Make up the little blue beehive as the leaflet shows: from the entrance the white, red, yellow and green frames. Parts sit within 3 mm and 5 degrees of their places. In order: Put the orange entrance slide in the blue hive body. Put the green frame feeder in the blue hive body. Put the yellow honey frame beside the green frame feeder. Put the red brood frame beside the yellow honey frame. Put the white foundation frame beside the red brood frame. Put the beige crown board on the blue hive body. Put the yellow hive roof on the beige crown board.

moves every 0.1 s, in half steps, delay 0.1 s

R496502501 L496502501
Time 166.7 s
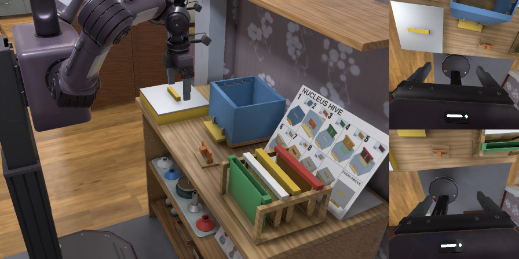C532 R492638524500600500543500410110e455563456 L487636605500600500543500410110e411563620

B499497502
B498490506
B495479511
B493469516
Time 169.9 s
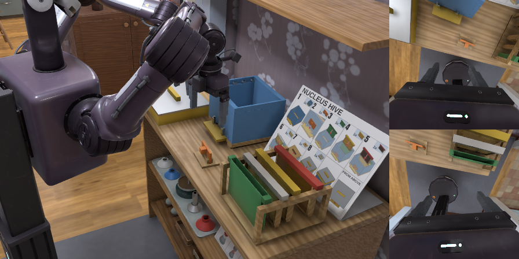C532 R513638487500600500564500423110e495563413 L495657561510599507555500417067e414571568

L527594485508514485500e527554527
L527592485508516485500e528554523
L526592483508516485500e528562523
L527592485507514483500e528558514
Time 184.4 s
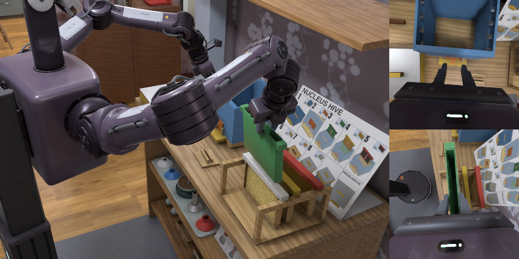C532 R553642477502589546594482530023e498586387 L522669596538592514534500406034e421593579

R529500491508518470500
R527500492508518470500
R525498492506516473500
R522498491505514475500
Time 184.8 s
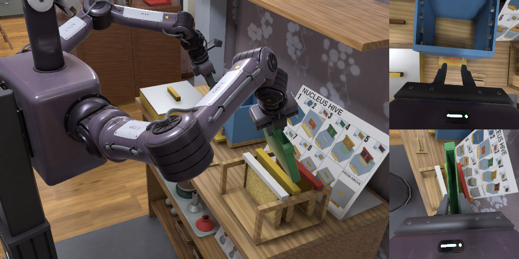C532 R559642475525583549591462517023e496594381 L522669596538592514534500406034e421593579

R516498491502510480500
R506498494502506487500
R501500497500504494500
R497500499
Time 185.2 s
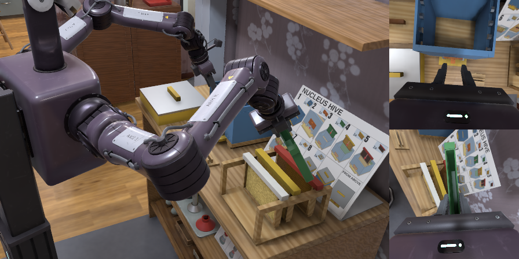C532 R564641473541577548585449509023e495599378 L522669596538592514534500406034e421593579

hold
R496500499501500497500
hold
hold
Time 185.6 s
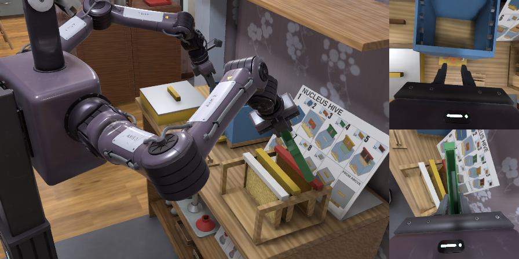C532 R564641473542577548585448508023e495599378 L522669596538592514534500406034e421593579

hold
hold
R495500497
R496500495 L494500502
hold
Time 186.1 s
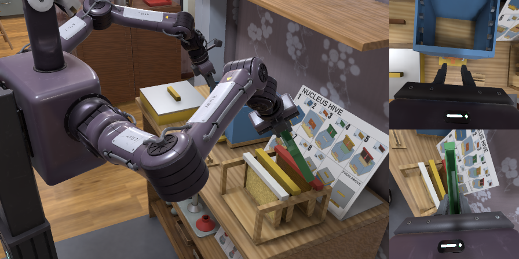C532 R564641473543577548585448508023e495599378 L522669596538592514534500406034e421593579

hold
hold
hold
B503504502
L496502499 B509511506
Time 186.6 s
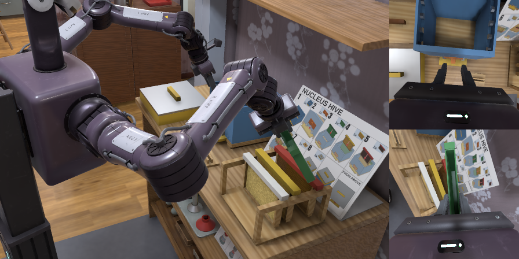C532 R564641473543577548585448508023e494599377 L522669597538592514534500406034e421593580

B516519509
B522527513
B527533517
B532539520
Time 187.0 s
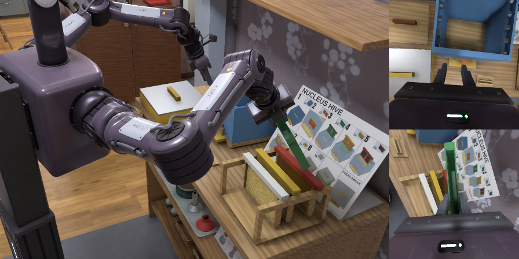C532 R564642490541577549585448511023e497599390 L517669613537592515538500407034e418594590

B536544522
B538547524
B540550525
B541551526
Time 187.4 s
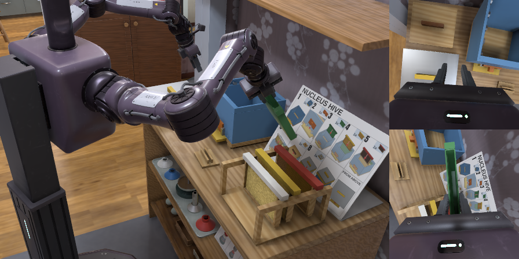C532 R561642528537577552584448517023e501599421 L506669646536592518544500410034e409594615

B541551526
B540550525
B539548524
B536544522
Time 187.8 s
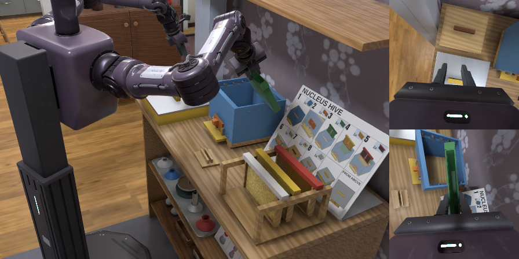C532 R555641569533577555582448524023e503600458 L491670683534592520551500414034e396593644

B532539520
B527534517
B522527514
B516520510
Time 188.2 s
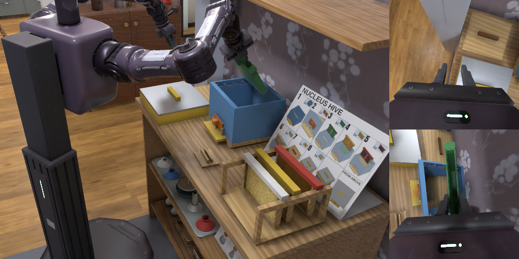C532 R548641600530577556580448528023e503599487 L477670710533592522556500417034e384593667

B510512506
B504505502
hold
hold
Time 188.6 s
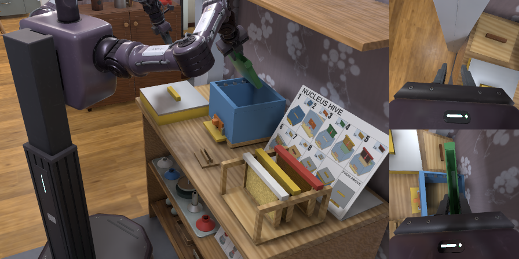C532 R545641608529577557580448530023e502599497 L473669716533592523557500418034e380593674

hold
hold
hold
hold
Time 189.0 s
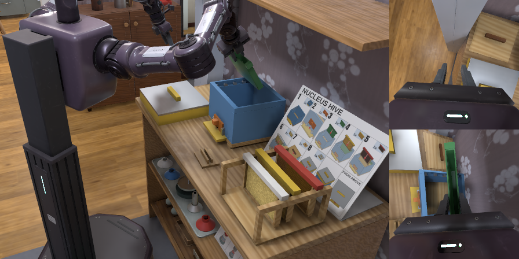C532 R546641607529577557580448530023e503599497 L473669716533592523557500418034e380593674

hold
hold
R511510488
R524520484
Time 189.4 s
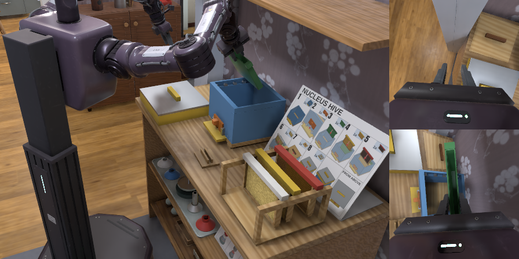C532 R547642607529577557580448530023e502600497 L473669716533592523557500418034e380593674

R527522485
R523518487
R512510490 L496502499
hold
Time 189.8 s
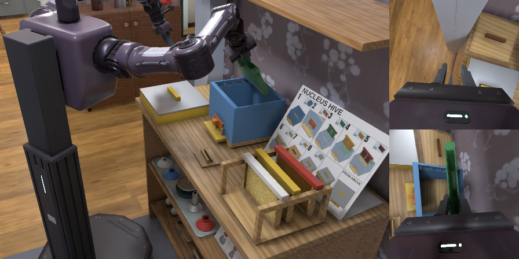C532 R553646604529577557580448529023e502600496 L473669716533592523557500418034e380593674

hold
hold
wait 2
R496500499502500499500
R494498500
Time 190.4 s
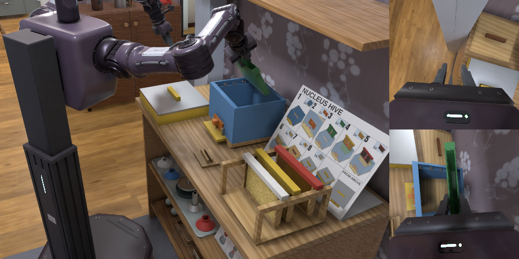C532 R552646604529577557580448530023e502600496 L473669716533592523557500418034e380593674

R494498500502500499500
hold
hold
R500518500
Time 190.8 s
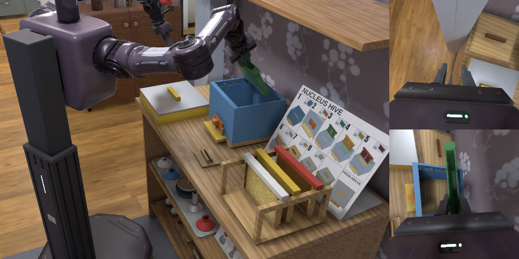C532 R552646605529576558580448529023e502600496 L473669716533592523557500418034e380593674

R507538502
R523550507501498502500
R536550514500498506500
R531542511497500509500
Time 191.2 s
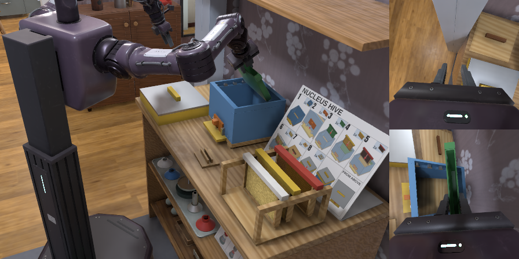C532 R557656607526577558581450530023e506606499 L473669716533592523557500418034e380593674

R524532503495504510500e545610543
R515526500495502512500e539630553
R511528501496500514500e532604563
R511526507493498517500e528566571
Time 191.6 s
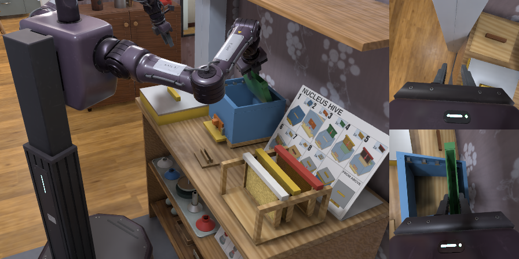C532 R562662608520581555585458530023e513623506 L473669716533592523557500418034e380593674

R511524509492498521500e528524569
R511518509494500521500e522488552
R511516507493500519500e517468541
R512518505493500517500e518462543
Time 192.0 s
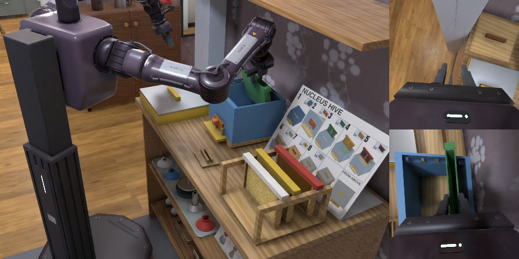C532 R566667610506586550591474533023e518629518 L473670716533592523557500418034e380593674

R516520503493500517500e517462549
R516524505493502519500e515462560 Le508502498
R517526507493502519500e514460571 Le508502498
R514524506493500517500e510466572
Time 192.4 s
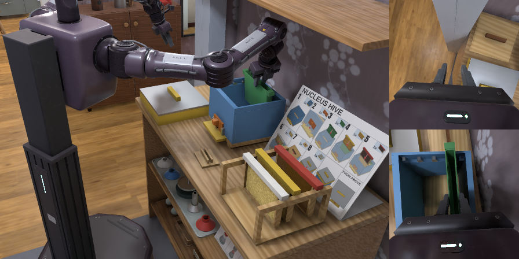C532 R570673612492589545593490534023e521621528 L473669716533592523557500418034e380593674

R511518503494500514500e506470572
R506510500e500476554
hold
hold
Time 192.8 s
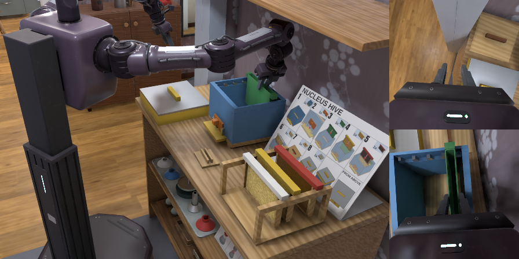C532 R573676613484589542594500535023e522615540 L473669716533592523557500418034e380593674

hold
R496500499500500500500
hold
hold
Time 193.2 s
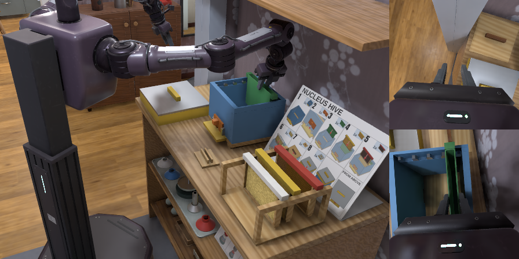C532 R573676612485589542594500535023e522615540 L473669716533592523557500418034e380593674

hold
hold
R493498498
hold
R494498500
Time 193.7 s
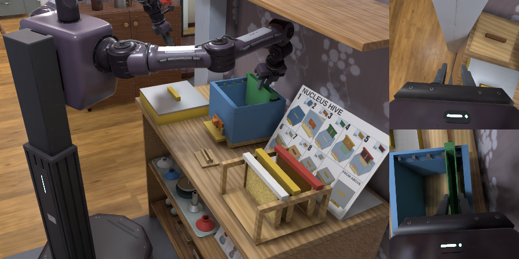C532 R573676612485590542594500535023e522615540 L473669716533592523557500418034e380593674

hold
hold
R496508499
R497516499498502501500
R497520499
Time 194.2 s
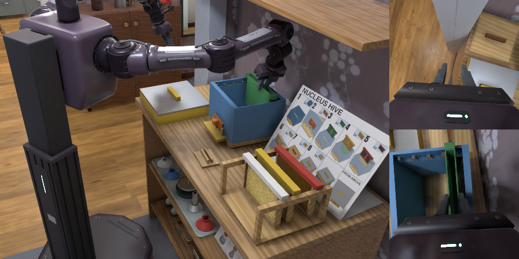C532 R573677612485590542594500535023e522615540 L473669716533592523557500418034e380593674

R496522499500500500500e500496506
R495522497
R495518497500500500510
R496512499500500500506
